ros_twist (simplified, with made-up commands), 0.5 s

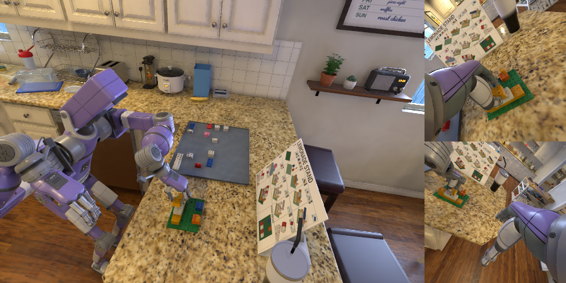R 382 -335 245, 0 0 -100, 100 0 0, 96, tips 15 -12 123, 21 106 124, 4 106 125, -13 107 122. L 575 -96 85, 1 0 -100, -99 -15 -1, 25, tips 15 -26 124, 24 -67 125, 6 -67 124, -10 -42 56. Base. Camera 811 -610 782, -18 79 -58, 96 27 8

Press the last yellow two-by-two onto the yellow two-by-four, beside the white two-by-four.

right_twist: {linear: {x: 0.000, y: 0.000, z: 0.000}, angular: {x: 0.00, y: 0.00, z: 0.00}}
right_gripper: {position: 0.096}
right_thumb: {thumb_x: 0.000, thumb_y: 0.000, thumb_z: 0.000}
right_index: {index_x: 0.000, index_y: 0.000, index_z: 0.000}
right_middle: {middle_x: 0.000, middle_y: 0.000, middle_z: 0.000}
right_ring: {ring_x: 0.000, ring_y: 0.000, ring_z: 0.000}
left_twist: {linear: {x: 0.017, y: -0.079, z: -0.013}, angular: {x: 0.00, y: 0.00, z: -0.02}}
left_gripper: {position: 0.010}
left_thumb: {thumb_x: 0.000, thumb_y: 0.000, thumb_z: 0.000}
left_index: {index_x: 0.000, index_y: 0.000, index_z: 0.000}
left_middle: {middle_x: 0.000, middle_y: 0.000, middle_z: 0.000}
left_ring: {ring_x: 0.000, ring_y: 0.000, ring_z: 0.000}
cmd_vel: {linear: {x: 0.000, y: 0.000}, angular: {z: 0.000}}
